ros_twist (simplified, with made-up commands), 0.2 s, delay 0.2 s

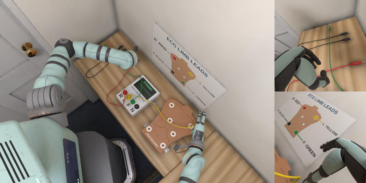R 605 86 147, 36 53 -77, 43 64 64, 81, tips 13 -10 103, 18 89 104, 3 90 105. L 339 482 106, 37 5 -93, 81 -51 29, 10, tips 15 -24 90, 14 -55 91, 6 -36 62. Base. Camera 317 -25 1056, 5 34 -94, 97 -23 -3

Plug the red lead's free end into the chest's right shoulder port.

right_twist: {linear: {x: 0.000, y: 0.000, z: 0.000}, angular: {x: 0.00, y: 0.00, z: 0.00}}
right_gripper: {position: 0.081}
right_thumb: {thumb_x: 0.000, thumb_y: 0.000, thumb_z: 0.000}
right_index: {index_x: 0.000, index_y: 0.000, index_z: 0.000}
right_middle: {middle_x: 0.000, middle_y: 0.000, middle_z: 0.000}
left_twist: {linear: {x: 0.030, y: 0.045, z: -0.111}, angular: {x: 0.71, y: 0.08, z: -0.68}}
left_gripper: {position: 0.010}
left_thumb: {thumb_x: 0.000, thumb_y: 0.000, thumb_z: 0.000}
left_index: {index_x: 0.000, index_y: 0.000, index_z: 0.000}
left_middle: {middle_x: 0.000, middle_y: 0.000, middle_z: 0.000}
cmd_vel: {linear: {x: 0.000, y: 0.000}, angular: {z: 0.00}}
